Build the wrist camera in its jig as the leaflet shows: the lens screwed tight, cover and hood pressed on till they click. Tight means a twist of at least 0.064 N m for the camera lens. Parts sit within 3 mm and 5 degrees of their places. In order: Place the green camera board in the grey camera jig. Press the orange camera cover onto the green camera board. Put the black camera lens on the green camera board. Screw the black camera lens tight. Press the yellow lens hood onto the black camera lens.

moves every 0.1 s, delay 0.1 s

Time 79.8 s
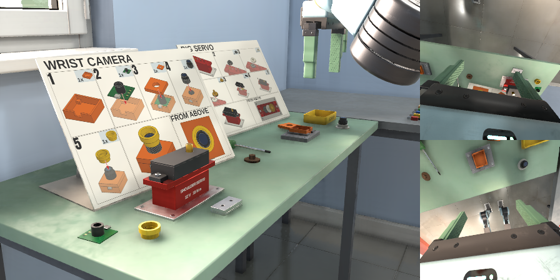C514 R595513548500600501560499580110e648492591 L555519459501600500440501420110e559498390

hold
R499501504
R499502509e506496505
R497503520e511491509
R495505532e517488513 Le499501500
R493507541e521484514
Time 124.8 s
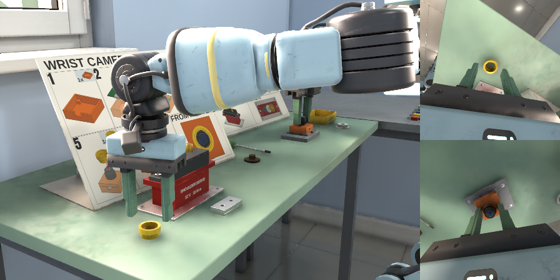C514 R569565563500600500557500582036e636506601 L476568410500600500405500531051e547503382

R500500500501444501500
R500500500500444500500e500499500
R500500500500445500500
R500500500500445500500e500498500
R500500500501444500500
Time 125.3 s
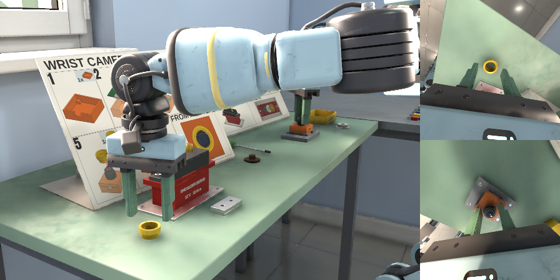C514 R569566563500600500457500590036e636505601 L476568410500600500405500531051e547503382

R500500500501444501500
R500500499500444501500e500499500
R500500500500445500500
R500500500501445500500
R500500500501444500500e500499500
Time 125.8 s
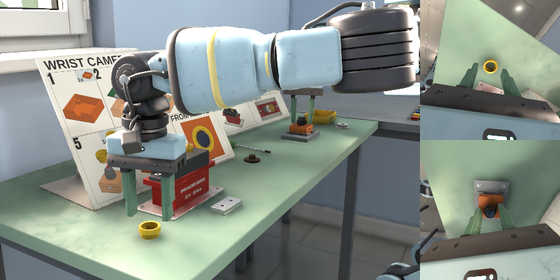C514 R569565563500600500400500508036e635505601 L476568410500600500405500531051e547502382

R500500500500444500500
R500500500500444500500e500498500
R500500500500445501500
R500500500500445501500
R500500500500444500500e500499500
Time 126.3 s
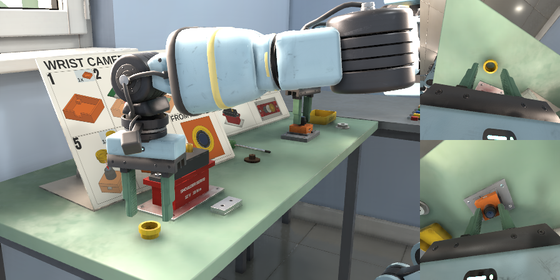C514 R569565563500600500443500418036e636505601 L476568410500600500405500531051e547503382

R500500500501444500500
R500500500501448501497
R500500500500467501500
R500500501500488500497
hold
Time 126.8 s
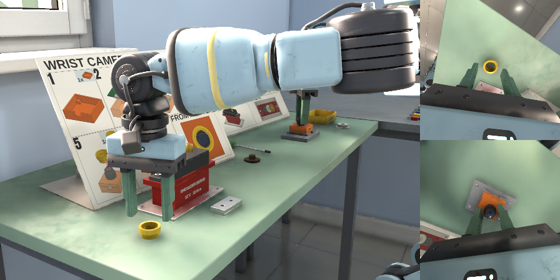C514 R569565563500600500512500401030e636505601 L476568410500600500405500531051e547503382

R500500500500500500497
hold
R500500500500501500497
hold
R500500500500500500497
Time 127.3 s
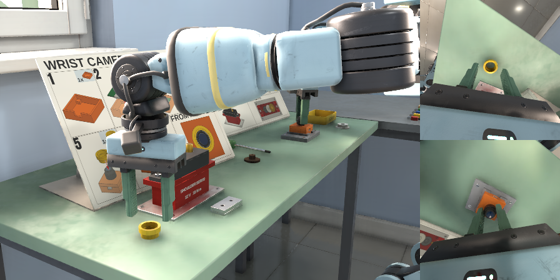C514 R569565563500600500512500401026e636505601 L476568410500600500405500531051e547503382

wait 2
R500500500500523500500e500496500
R500500500499547500500
R500500500499555500500
R500500500500555499500e499499499
R500500500500556499500
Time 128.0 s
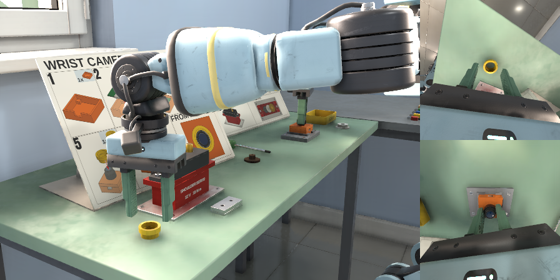C514 R569565563499600500449500414026e635505601 L476568410500600500405500531051e547503382

R500500500500556500500
R500500500499556500500e501499501
R500500500499556500500
R500500500500555499500
R500500500500555499500e499500499
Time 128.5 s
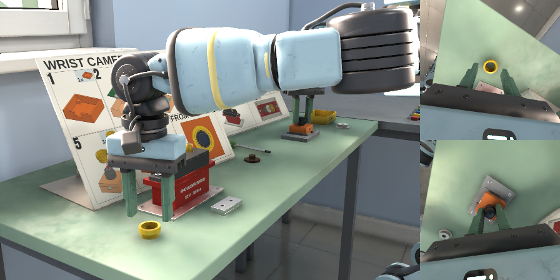C514 R569565563499600500400499491026e636505601 L476568410500600500405500531051e547503383

R500500500500556500500
R500500500499556500500e500499500
R500500500499556499500
R500500500500556499500
R500500500500555500500e500500500
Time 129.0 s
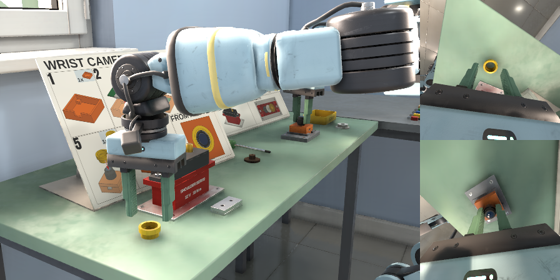C514 R569565563500600500442500582026e635505601 L476568410500600500405500531051e547502382

R501500500499555500500
R501500500499556500500e501499501
R500501500500556499500
R500500500500556499500
R500500500499556500500e501500501
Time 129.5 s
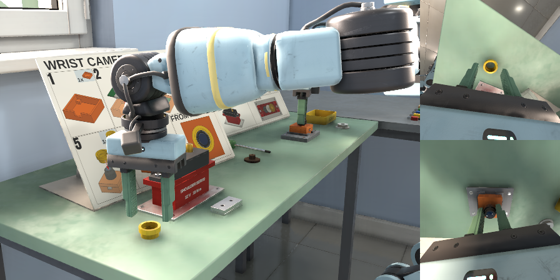C514 R569565563500600500551500586026e635506601 L476568410500600500405500531051e547503382

R500500500499555500500
R500500500500555500500
R500500500500556500500e500499500
R500500500499556500500
R500500500499556500500
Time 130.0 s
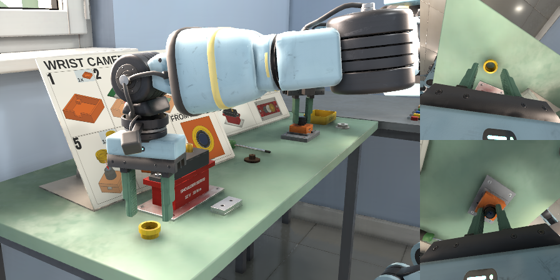C514 R569565563500600500600500509026e635505601 L476568410500600500405500531051e547503382

R500500500500552499510e499500499
R500500500500532500500
R500500500500508500500
R501500500500479500500
R500500500500456500500e500499500
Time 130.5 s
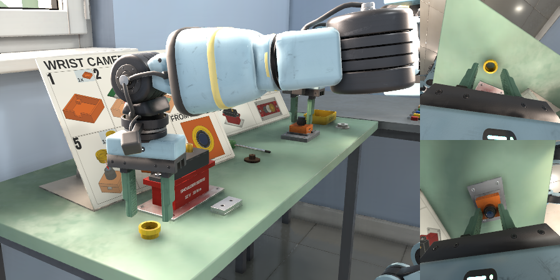C514 R569565563500600500583500444036e635506601 L476568410500600500405500531051e547503382

R500500500500446500500
R500500500500444501500
R500500500500444501500e501498501
R500500500501445500500
R500499500501445500500
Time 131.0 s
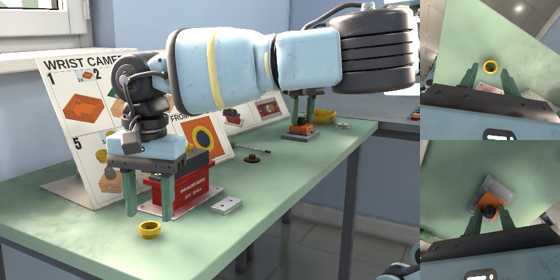C514 R569565564499600500590501543036e636505601 L476568410500600500405500531051e547503383

R500500500500444500500e500499500
R500500500500444500500
R500500500500444500500
R500500500500444500500e500499500
R500500500501445501500
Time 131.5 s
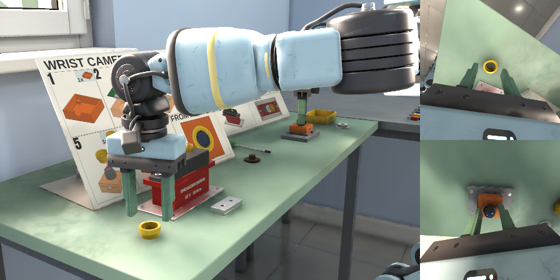C514 R569565563500600500518500598036e635506601 L476568410500600500405500531051e547503382

R500500500501445501500
R500500500500444500500e499498499
R500500500500444500500
R500500500501445501500
R500501500501445501500e501499501
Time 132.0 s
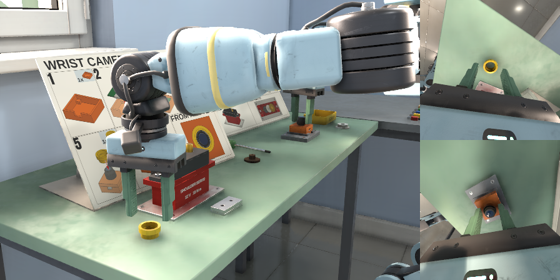C514 R569565563500600500424500564036e636505601 L476568410500600500405500531051e547502382

R500500500500444500500
R500500500500444500500
R500500500500444500500e499499499
R500500500501445500500
R499499500501445501500
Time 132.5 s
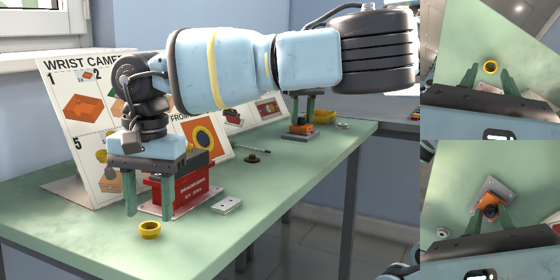C514 R569565563500600500410500456036e635505601 L476568410500600500405500531051e547502382

R500500500500444501500e501499501
R500500500500444500500
R500500500500445500500
R500500500500448501497e501499501
R500500500500467501500
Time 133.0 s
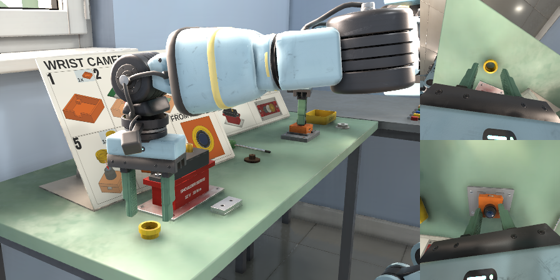C514 R569565563500600500482500402036e635505601 L476568410500600500405500531051e547503383

R500500500500488500497
R500500500500498500497
hold
R500500500500501500497
hold
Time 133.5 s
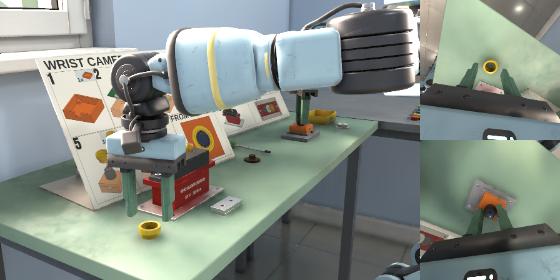C514 R569565563500600500512500401030e636505601 L476568410500600500405500531051e547503382

R500500500500500500497
hold
R500500500500500500497
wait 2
R500500500500523500500
R500500500500546500500
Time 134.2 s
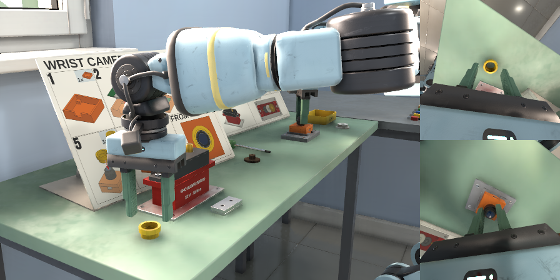C514 R569565563500600500511500401026e636505601 L476568410500600500405500531051e547503382

R500500500500555500500e500499500
R500500500500556499500
R500500500500556499500e499498499
R500500500499556500500
R500500500500555500500
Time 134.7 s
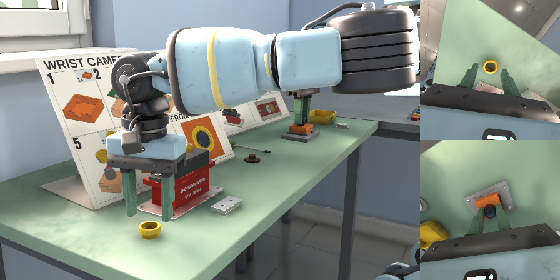C514 R569565563500600500418500442025e636505601 L476568410500600500405500531051e547503382

R500500500500555499500e500499500
R500500500500556499500
R500500500500556500500
R500500500500556500500e502499501
R501500501499556500500
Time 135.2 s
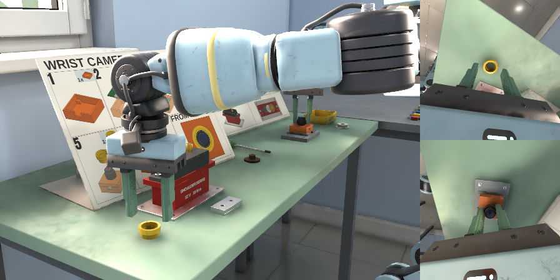C514 R569565563500600500405500532025e635505601 L476568410500600500405500531051e547503382

R500500500499555500500
R500500500499555499500e500499500
R500500500500556499500
R500500500500556499500
R500500500499556500500e500500500
